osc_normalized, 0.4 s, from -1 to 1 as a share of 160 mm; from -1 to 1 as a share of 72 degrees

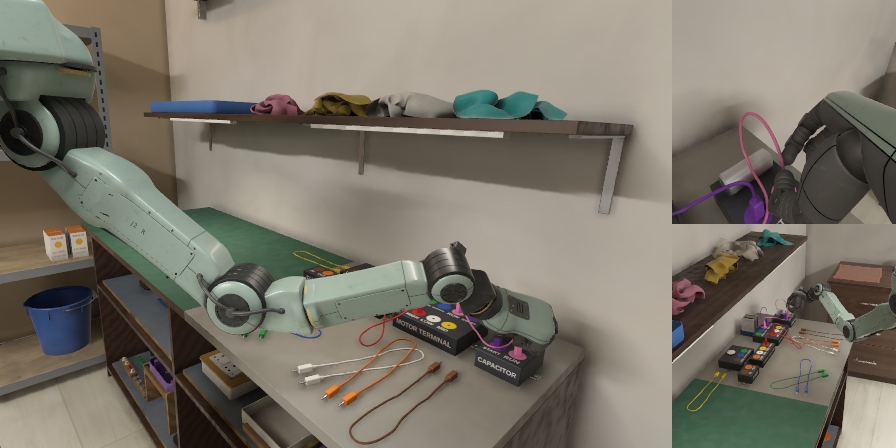R 712 -529 78, 55 23 -80, 50 -86 10, 0, tips 22 43 128, 25 71 131, 8 54 76, -14 52 67. Base. Camera -25 -810 468, 65 72 -25, 75 -66 3

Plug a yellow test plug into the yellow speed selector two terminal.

[-0.002, 0.240, 0.567, 0.064, -0.336, -0.071, 0.83, 0.006, -0.029, 0.000, -0.006, 0.031, -0.005, 0.000, -0.018, 0.070, 0.007, -0.014, 0.048, 0.000, 0.000, 0.000]
